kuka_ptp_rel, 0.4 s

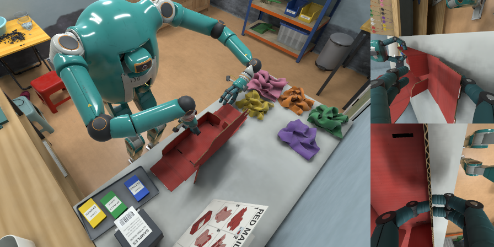R joints 76 33 -63 91 80 -80 -110, 446 13 833, -10 25 -96, -99 1 10, 0, tips 0 -10 129, 12 5 130, -12 5 130. L joints 43 63 -34 79 -55 72 93, 477 242 850, -1 -82 -57, 0 57 -82, 89, tips 0 54 145, 12 -52 146, -12 -53 147. Torso joints 464. Base. Camera 823 -435 1633, -41 45 -79, 72 69 2

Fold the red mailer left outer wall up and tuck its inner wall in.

R: PTP_REL {A1 -2.93, A2 2.17, A3 -4.49, A4 11.60, A5 -16.81, A6 5.18, A7 9.47}
L: PTP_REL {A1 -2.48, A2 -0.13, A3 2.65, A4 2.61, A5 0.21, A6 -2.00, A7 1.83}
L: GRIP(89.1)
SET_torso({t1 -1.1})
